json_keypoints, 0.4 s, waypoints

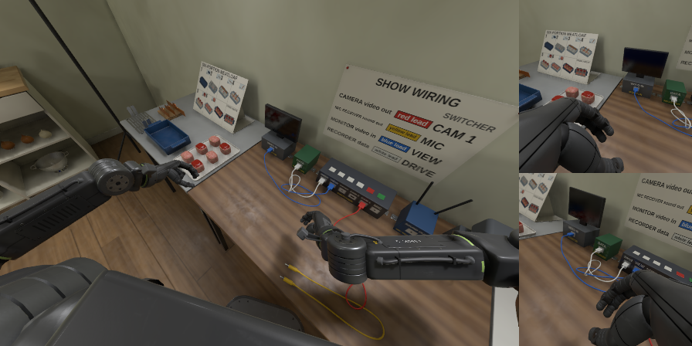R 381 -55 129, 10 43 -90, 97 -24 -1, 20, tips 13 23 104, 20 56 105, 6 56 106, -8 34 55, -18 32 50. L 415 310 202, 13 -64 -76, -97 -25 4, 27, tips 12 -19 105, 20 -59 105, 5 -59 105, -8 -34 55, -18 -33 50. Base. Camera 137 20 636, 63 16 -76, 25 -97 0
{"right": {"points": [369.0, -105.6, 237.3, 361.1, -49.8, 129.5, 400.4, -59.3, 129.2], "thumb": [12.6, 22.8, 104.5], "index": [19.8, 55.8, 105.0], "middle": [5.6, 55.8, 105.5], "ring": [-8.3, 33.9, 55.1], "little": [-17.8, 32.4, 50.4]}, "left": {"points": [398.8, 386.8, 293.0, 391.9, 304.0, 203.3, 437.4, 315.9, 201.2], "thumb": [12.2, -19.4, 104.5], "index": [19.7, -58.8, 105.1], "middle": [4.9, -59.5, 105.5], "ring": [-8.0, -33.8, 55.0], "little": [-18.1, -32.6, 50.2]}, "base": [0.0, 0.0, 0.000]}

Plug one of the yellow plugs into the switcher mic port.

{"right": {"points": [360.5, -105.1, 240.3, 353.2, -49.3, 132.4, 392.8, -58.9, 132.5], "thumb": [12.8, 22.8, 104.0], "index": [19.8, 55.7, 105.0], "middle": [5.5, 56.4, 105.7], "ring": [-8.2, 34.0, 55.0], "little": [-17.5, 31.9, 50.1]}, "left": {"points": [389.9, 387.3, 296.1, 383.7, 304.4, 206.4, 429.3, 316.3, 204.6], "thumb": [12.4, -19.1, 104.5], "middle": [5.0, -60.3, 105.4], "ring": [-8.0, -33.8, 54.3], "little": [-17.9, -32.7, 50.1]}, "base": [-84.3, 6.9, 0.000]}
